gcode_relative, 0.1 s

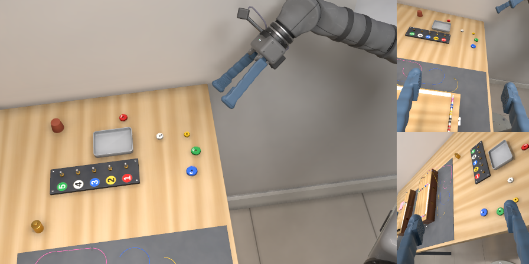R 535 -143 199, 31 81 -50, 56 -58 -59, 124. L 367 318 261, 50 -66 -56, -77 -63 5, 124. Camera 115 507 1193, 34 -44 -83, -83 -56 -4

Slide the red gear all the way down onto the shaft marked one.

T1 G91 G1 X9.8 Y22.2 Z-13.1 A-1.3 B1.4 C0.0 S124.0
